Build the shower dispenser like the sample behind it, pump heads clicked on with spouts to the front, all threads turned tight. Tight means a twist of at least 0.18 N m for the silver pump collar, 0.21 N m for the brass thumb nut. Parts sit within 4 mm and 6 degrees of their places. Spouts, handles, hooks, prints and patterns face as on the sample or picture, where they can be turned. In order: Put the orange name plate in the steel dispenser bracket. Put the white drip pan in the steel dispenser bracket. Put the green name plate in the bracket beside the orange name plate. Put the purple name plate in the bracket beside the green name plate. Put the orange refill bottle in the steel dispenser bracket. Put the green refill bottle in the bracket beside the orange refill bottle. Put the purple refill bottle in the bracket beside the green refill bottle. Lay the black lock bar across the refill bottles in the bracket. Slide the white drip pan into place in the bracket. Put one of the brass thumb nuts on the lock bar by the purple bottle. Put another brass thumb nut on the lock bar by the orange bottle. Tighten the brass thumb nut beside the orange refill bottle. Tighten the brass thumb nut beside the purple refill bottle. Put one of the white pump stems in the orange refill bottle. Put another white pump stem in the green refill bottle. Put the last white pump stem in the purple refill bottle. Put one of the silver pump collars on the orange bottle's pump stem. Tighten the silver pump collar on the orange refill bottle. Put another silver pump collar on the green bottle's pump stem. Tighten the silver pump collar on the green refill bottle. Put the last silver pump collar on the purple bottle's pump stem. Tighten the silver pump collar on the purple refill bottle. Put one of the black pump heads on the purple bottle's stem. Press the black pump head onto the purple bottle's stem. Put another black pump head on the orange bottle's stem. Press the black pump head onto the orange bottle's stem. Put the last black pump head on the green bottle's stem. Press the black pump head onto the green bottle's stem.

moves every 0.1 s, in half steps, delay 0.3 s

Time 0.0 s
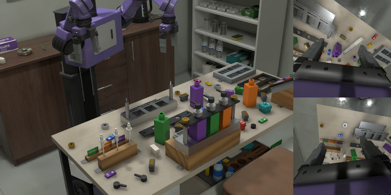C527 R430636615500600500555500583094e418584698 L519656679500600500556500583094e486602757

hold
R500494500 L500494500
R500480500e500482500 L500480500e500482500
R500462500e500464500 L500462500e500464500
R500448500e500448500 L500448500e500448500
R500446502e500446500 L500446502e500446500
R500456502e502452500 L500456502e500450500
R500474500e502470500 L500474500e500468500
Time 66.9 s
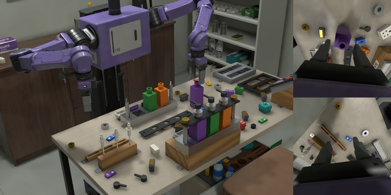C527 R430678582500600500486500599058e358640621 L552692656500600500546500411063e569612734

hold
hold
hold
L500498500500500500460
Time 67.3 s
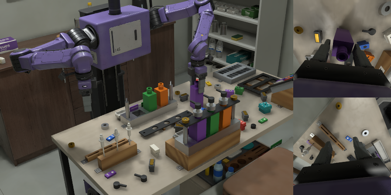C527 R430678582500600500486500599058e358639621 L552703656500600500546500411063e570617732

L500498500500500500460
L500500500500500500460
L500500500500500500490
L500496500500500500490
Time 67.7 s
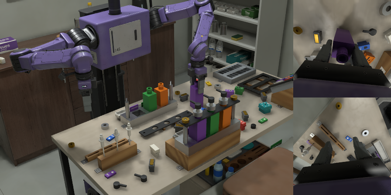C527 R430678582500600500486500599058e358639621 L552703656500600500546500411047e570617732

L500476500500500500490
L496448499
L485410495e488460512
L469382490500498500500e481448507
L449368481500496500500e469438492
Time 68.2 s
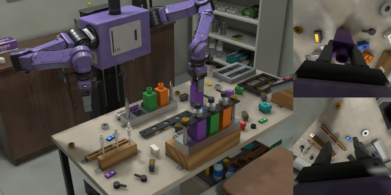C527 R430678582500600500486500599058e358639621 L552701656500600500546500411047e570616732

L428370473502496500500e459432478
L407382465502494500500e450434463
L391396460502494500500e442438451
L378416456500492500500e433444443
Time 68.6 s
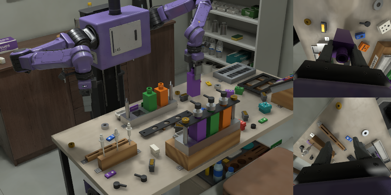C527 R430678582499600500486500599058e358640621 L546681654500600499547499412047e567608734

L370430452500492500500e426452436
L363448449500490502500e419462431
L359464448500490502500e415470428
L355482446498490502500e410482425
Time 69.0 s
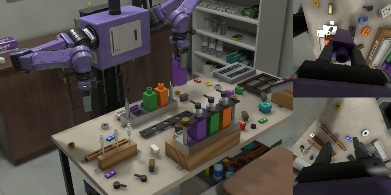C527 R430678582499600500486500599058e358639621 L527664647501600500551500414047e557597726

L355500446498492500500e406494422
L363526449498492500500e408508423
L374550453500492502500e415522428
L407578465e438532440
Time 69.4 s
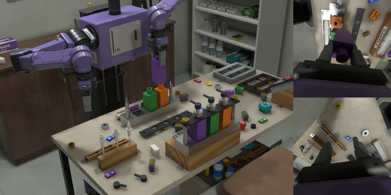C527 R430678582499600500486500599058e358639621 L502658637500600500556500417047e542591713

L441598477498496502500e464540451
L474618487e487546461
L492628497e498548465
L502614500e501544472
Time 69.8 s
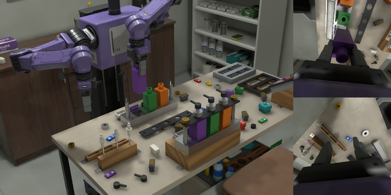C527 R430679582500600500486500599058e358640621 L481667630500600501559501420047e526594700

L504586501e504534480
L502548500
hold
hold
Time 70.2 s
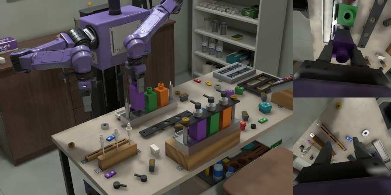C527 R430678582500600500486500599058e358640621 L479687629500600500560500420047e524601694

hold
hold
L502500500
L504502501
L504506503
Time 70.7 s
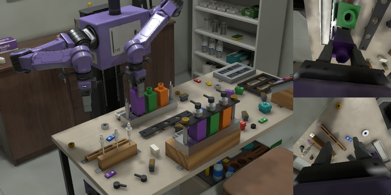C527 R430678582500600500486500599058e358640621 L479691629500600500560500420047e525604692

L502510502
L500512500
L500512500
L500512500
L500512500
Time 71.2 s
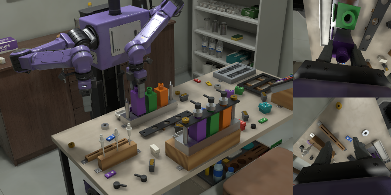C527 R430678582500600500486500599058e358640621 L480692629500600500560500420047e525604692

L500512500
L500512500
L500512500
L500512500
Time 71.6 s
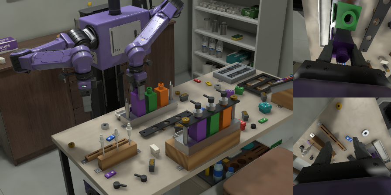C527 R430678582500600500486500599058e358640621 L480695629500600500560500420047e525605691

L500512500
L502512500
L502512500
L500512500
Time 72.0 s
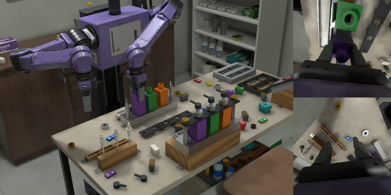C527 R430678582500600500486500599058e358640621 L480697629500600500560500420047e524606691

L500512500
L500512500
L500512500
L500512500
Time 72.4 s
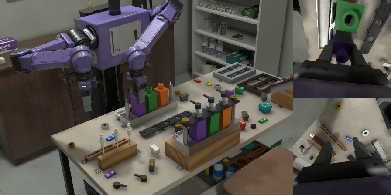C527 R430678582500600500486500599058e358640621 L480699629500600500560500420047e524607690

hold
hold
hold
R500500500500500500508 L502504500500500500511
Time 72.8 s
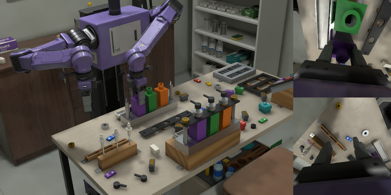C527 R430678582500600500486500599058e358640621 L480701629500600500560500420047e524608690

hold
hold
hold
hold
hold
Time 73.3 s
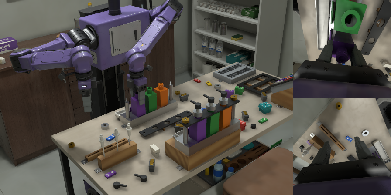C527 R430678582500600500486500599066e358640621 L480701629500600500560500420047e524608690

hold
hold
R509498504 L500488502
R527494511500496500500 L500470502
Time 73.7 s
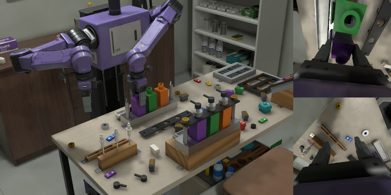C527 R430678582500600500486500599066e358640621 L480702629500600500560500420058e524609690

R555500522500490500500 L500452502
R585510536500484500500 L502438502e507474516
R610526544500480500500e564414461 L514434511500498500500e518468524
R623536550500478498500 L536434527500494500500e534460537
R629544551500478498500 L562440550500490500500e553450556
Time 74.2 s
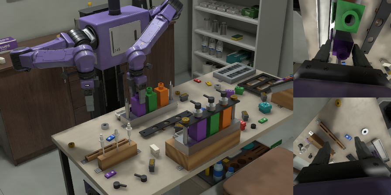C527 R434678583500600500484500599066e360636620 L480698629500600500560500420058e524606691

R631548554500478498500 L587446570500484500500e571444578
R631550554498476498500 L605456586502482500500e581448594
R631552554500476498500 L613464593502482500500e581456604
R629554551500476498500 L617474596502482500500e578466611
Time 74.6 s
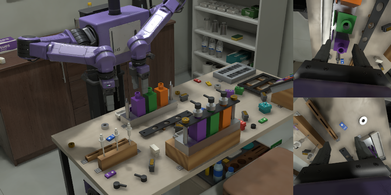C527 R454684591499600500472499596066e374620612 L485686633500600499562499422058e529599697

R627558551501478496500 L617478596502480500500e575476617
R627560551501478496500 L619482596502480500500e568486620
R625562551501478496500 L619484596502480500500e563494625
R621562550500478498500 L619488596502480498500e554504628
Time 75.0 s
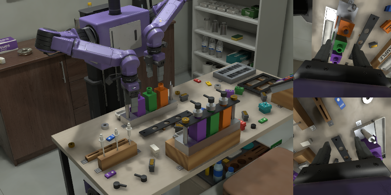C527 R476693600498600500459499591066e397613606 L503679648500600499570499429058e543591714

R613564549500480498500 L619490596502480498500e548514630
R595560539498482498500 L617492598502480498500e541526633
R570552529 L617492598502480498500e535536634
R542536516498492498500 L617496598502480498500
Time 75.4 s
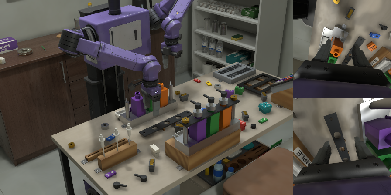C527 R498703609499600501447499585066e421616604 L524676664499600499578500438058e555590736

R519520507 L617498598502480498500
R506506501500498498500 L617500596502482500500e518582625
L617500596502482500500e523620622
L619502596502480498500e521652609
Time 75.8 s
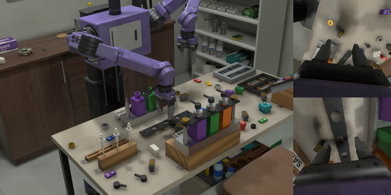C527 R511713615499600500440499580066e436622607 L544675681500600499585500448058e562595760

L621506597502480498500e507656595
L619512596502480498500e493640574
R500500500 L613514593502480498500
L595518580504482499500
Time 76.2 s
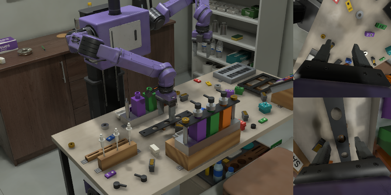C527 R512714615500600500439500580066e437623607 L564674698499600499590500457058e565614782

L573520560502488498500
L546520539502492498500
L523514520502496498500
L509506508
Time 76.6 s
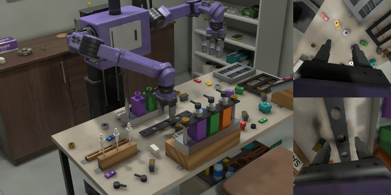C527 R512714615500600500439500580066e437623607 L584676713499600499595500468058e563636794

hold
hold
hold
R500518500
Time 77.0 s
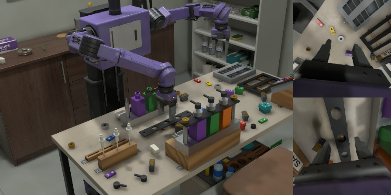C527 R512714615500600500439500580066e437623607 L590679718500600499596500472058e562641796

R498536498
R498550498500502500500
R500546498
R500532500
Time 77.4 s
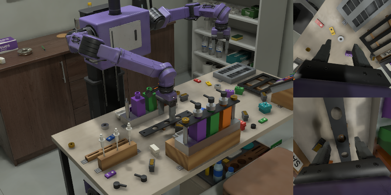C527 R512714615500600500439500580066e437623607 L590679718500600500596500472058e562641796

hold
hold
hold
R500500500500500500460
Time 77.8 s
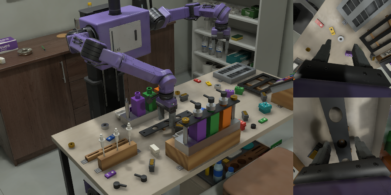C527 R512722614500600500440500580066e439627607 L590679718500600500596500472058e562641796

R500500500500500500460
R500500500500500500460
R500500500500500500490
R500498500500500500490
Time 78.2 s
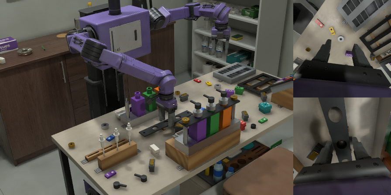C527 R512723614500600500440500580043e439627607 L590679718500600500596500472058e562641796

R500480500500500500490
R498456502e486480498
R497420504e476462498
R492392509e469446501
R484370520e462430505
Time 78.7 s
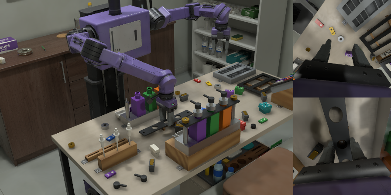C527 R512721614500600500440500580043e439627607 L590679718500600500596500472058e562641796

R473362536e455422510
R457370557e447422513
R444386577
R428422595
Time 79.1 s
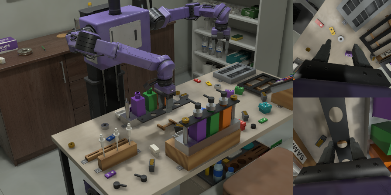C527 R511702616500600500440500580043e434618607 L590679718500600500596500472058e562641796

R424458598
R437498582e470478507
R457520557
R479524529
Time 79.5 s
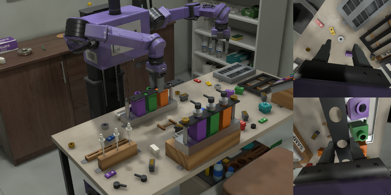C527 R501684630501600499440501580043e424605610 L590679718500600500596500472058e562641796

hold
hold
hold
hold
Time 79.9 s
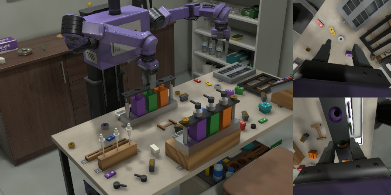C527 R494686639500600500440500580043e420602611 L590679718500600500596500472058e562641796

hold
R498500500
R498504500
R498508500
R498512500
R500512500
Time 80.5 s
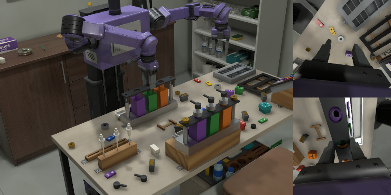C527 R493687639500600500440500580043e420602610 L590679718500600500596500472058e562641796

R500512500
R500514500
R500500500500500500500
R500498500502500498500
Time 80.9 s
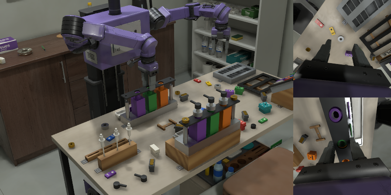C527 R493688639500600500440500580043e421603610 L590679718500600500596500472058e562641796

hold
hold
hold
hold
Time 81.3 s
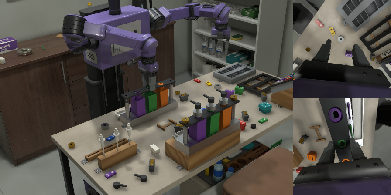C527 R493689639499600499440500580043e421602610 L590679718500600500596500472058e562641796

hold
hold
R500502498
R502502500
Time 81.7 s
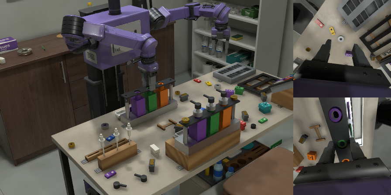C527 R493689639500600500440500580043e421603610 L590679718500600500596500472058e562641796

R502502502
hold
R498500502
hold
R496500499
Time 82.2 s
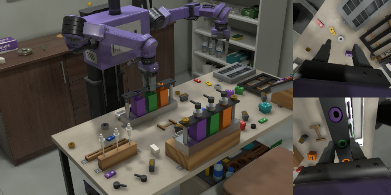C527 R493689639500600500440500580043e421603610 L590679718500600500596500472058e562641796

hold
R498500498
hold
R500498498
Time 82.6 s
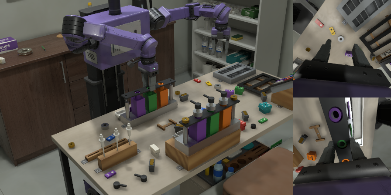C527 R493689639500600500440500580043e421603610 L590679718500600500596500472058e562641796

R502498498
hold
hold
R500500502
R498500502
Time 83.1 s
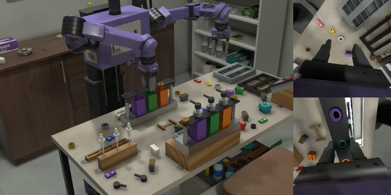C527 R493689639500600500440500580043e421603610 L590679718500600500596500472058e562641796

R498500502
hold
hold
R500500500
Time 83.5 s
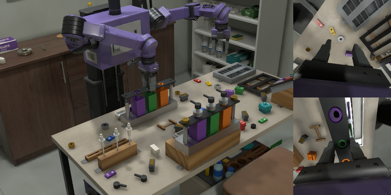C527 R493689639500600500440500580043e421603610 L590679718500600500596500472058e562641796

R500504500
R498508502
R498510502
R498510500
R500512500
R500512500
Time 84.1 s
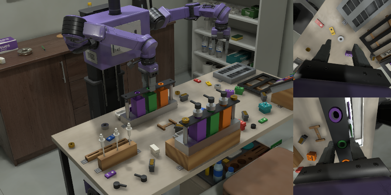C527 R493690639500600500440500580043e421603610 L590679718500600500596500472058e562641796

R500514500
R500514500
R500516500
R498516500
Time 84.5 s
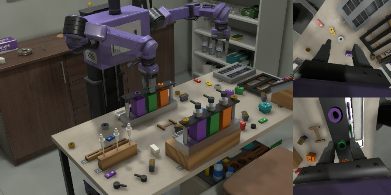C527 R493691639499600498440500580043e422603610 L590679719500600500596500472058e562641796

R500500500500500500500
R500500500502500500500
hold
hold
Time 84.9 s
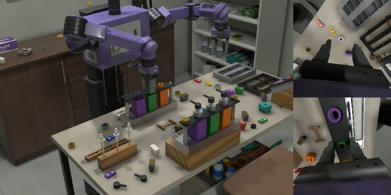C527 R493692639499600498440501580043e423603610 L590679719500600500596500472058e562641796

hold
hold
R500500498502500498500
R502502498
